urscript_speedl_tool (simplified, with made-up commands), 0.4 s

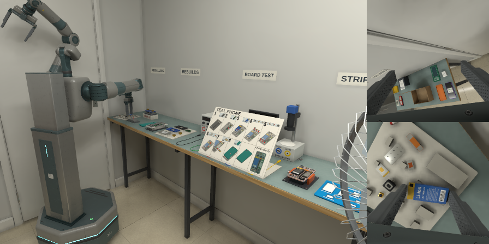R -543 498 2167, 0 100 0, 17 0 99, 83. L -1137 -194 1589, -66 75 5, 69 59 42, 128. Base. Camera 1345, 0 26 97, 100 0 0

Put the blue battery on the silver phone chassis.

right: speedl(in_tool([-0.001, -0.002, 0.000, 0.01, 0.00, 0.00]), a=5)
right: rq_move(106)
left: speedl(in_tool([0.000, 0.000, 0.000, 0.00, 0.00, 0.00]), a=5)
left: rq_move(0)
set_base([0.000, 0.000, 0.000])
